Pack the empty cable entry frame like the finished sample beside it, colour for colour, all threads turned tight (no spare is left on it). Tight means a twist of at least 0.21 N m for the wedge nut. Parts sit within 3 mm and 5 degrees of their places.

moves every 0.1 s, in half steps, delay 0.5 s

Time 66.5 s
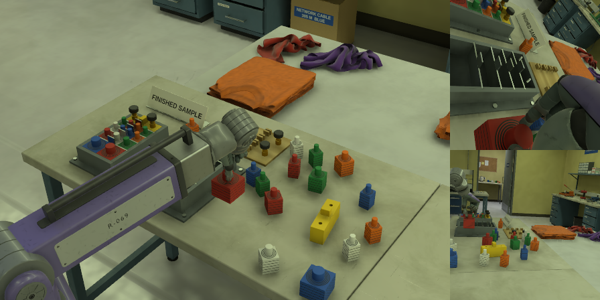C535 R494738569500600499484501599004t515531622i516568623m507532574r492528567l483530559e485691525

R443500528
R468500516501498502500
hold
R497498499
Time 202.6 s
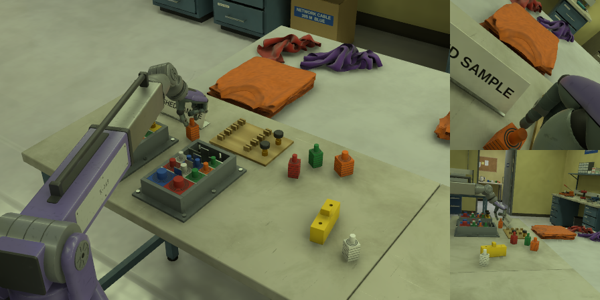C535 R467760663500600500565500576011t515526622i515569623m506536587r492531578l482532570e446709614

Rt500504500i500498500
Rt500504500i501496499
Rt500504500i501495499
Rt500504500i500499500
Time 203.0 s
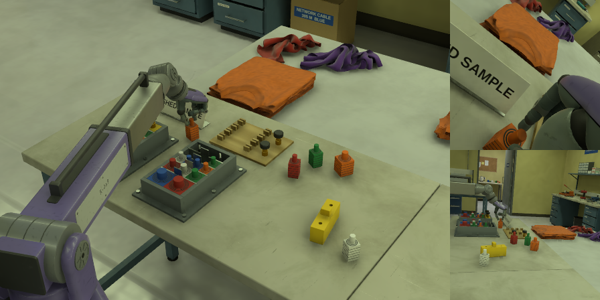C535 R467760663500600500565500576004t515532622i516564622m506536587r492531578l482532570e446709614

Rt500502498m500500499r500500499l501500500
Rt500506497i500495499m500498496r500499496l501499497
Rt501506497i501492499l502499496
Rt501508498i501491498m500498496r500499496
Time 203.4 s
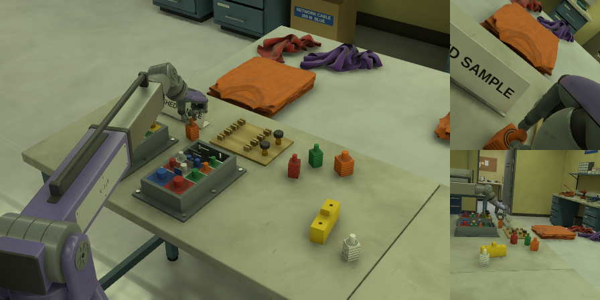C535 R467760663500600500565500576000t515536622i516563622m506536587r492531578l482532570e446709614

R499488498m500498496r500499496l502500496
R499474498500502500500m501498496r500499496l501499496
R501458497500510500500t501509497m501499496r500499496
R501446497500522500500m500499496r500499496l501499496
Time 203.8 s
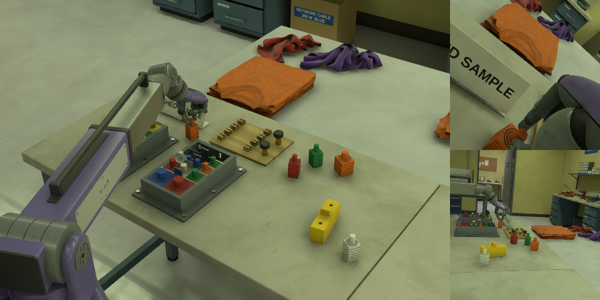C535 R467760663500600500565500576000t515537621i516563622m506535585r492531576l482532569e446709614

R501438493500532500500m500499496r500499496l501500496
R503436486500536500500m500499496r500499496
R504440474500538500500m500499496r500499496l500500498
R508446462500540500500m500499496r500500496l500500498
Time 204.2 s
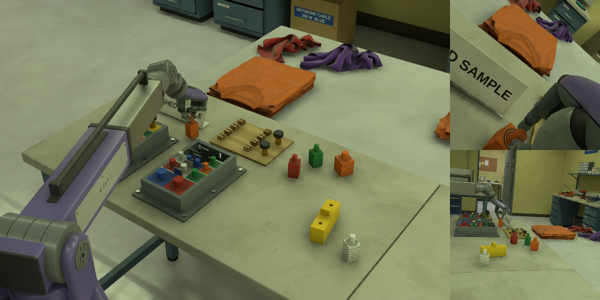C535 R467757663500600500566500575000t515537622i516562622m507533580r492529572l483531564e446707614

R511458450500540500500
R515472442499540498500m500500497l500501499
R515484437499538498500
R516494435500538500500m500501498r499501498
